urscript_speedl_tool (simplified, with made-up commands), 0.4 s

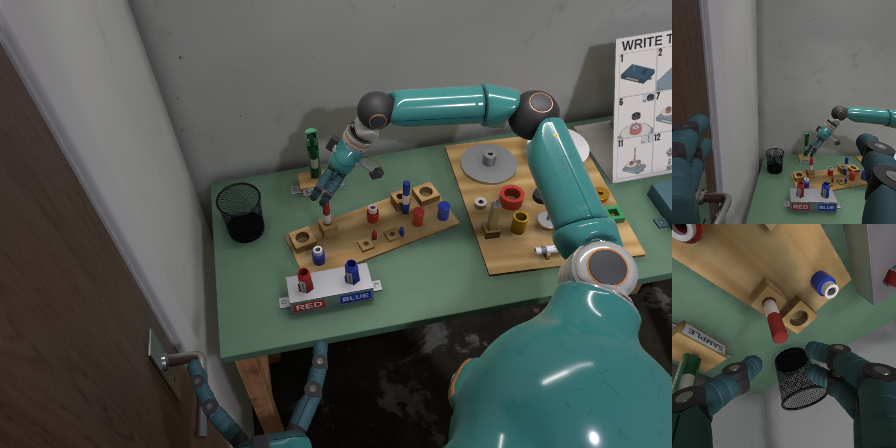R -80 927 867, -48 87 -5, -31 -22 -92, 38, tips 0 -28 145, 12 27 146, -12 27 147. L -129 640 320, -18 -11 98, 98 3 19, 126, tips 0 75 145, 12 -74 147, -12 -74 147. Base. Camera 1068, -5 77 64, 100 6 0

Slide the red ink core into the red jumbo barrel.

right: speedl(in_tool([0.031, -0.008, 0.061, 0.02, -0.01, 0.01]), a=5)
right: rq_move(201)
right: set_thumb([0.000, 0.021, -0.003])
right: set_index([0.000, -0.013, -0.003])
right: set_middle([0.000, -0.019, -0.002])
left: speedl(in_tool([0.000, 0.000, 0.000, 0.00, 0.00, 0.00]), a=5)
left: rq_move(0)
left: set_thumb([0.000, 0.000, 0.000])
left: set_index([0.000, 0.000, 0.000])
left: set_middle([0.000, 0.000, 0.000])
set_base([0.000, 0.000, 0.000])
